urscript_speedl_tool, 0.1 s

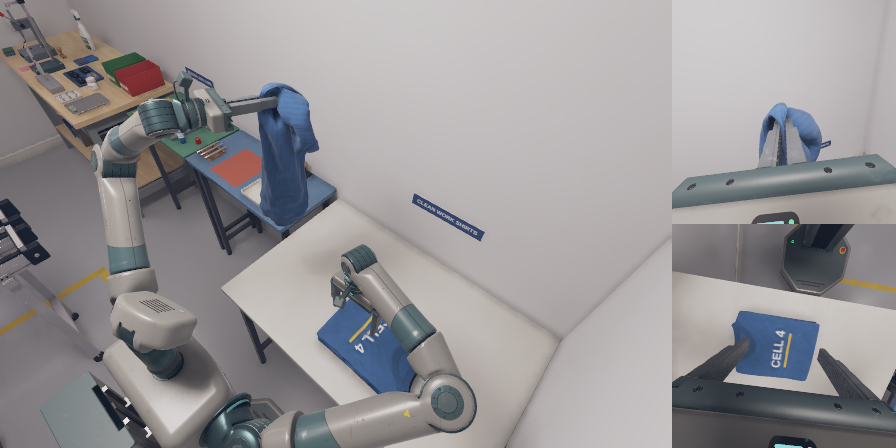R 55 958 513, 0 100 0, -75 0 66, 128. L -161 457 827, 85 12 52, 52 0 -85, 8. Base. Camera 1276, 0 74 67, 100 0 0

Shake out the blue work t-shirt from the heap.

speedl(in_tool([0.000, 0.000, 0.000, 0.00, 0.00, 0.00]), a=5) # right
rq_move(0) # right
speedl(in_tool([0.000, 0.000, 0.000, 0.00, 0.00, 0.00]), a=5) # left
rq_move(245) # left
set_base([0.000, 0.000, 0.00])
